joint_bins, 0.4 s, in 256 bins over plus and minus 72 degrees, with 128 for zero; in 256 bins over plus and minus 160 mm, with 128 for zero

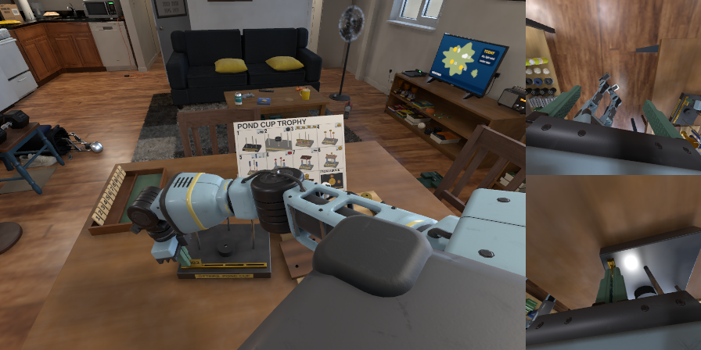R joints 85 19 -88 53 74 -87 -9, 563 -216 813, -15 -15 -98, 70 -71 0, 2. L joints 140 62 -87 130 -57 104 -67, 298 261 1200, 0 1 -100, 64 -77 -1, 110. Torso joints 479. Base. Head -46 37. Camera 123 -62 1414, 56 -57 -60, -72 -70 0

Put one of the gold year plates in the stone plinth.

128 128 128 127 128 128 128 37 128 128 128 128 128 128 128 255 128 128 128 128 128 128
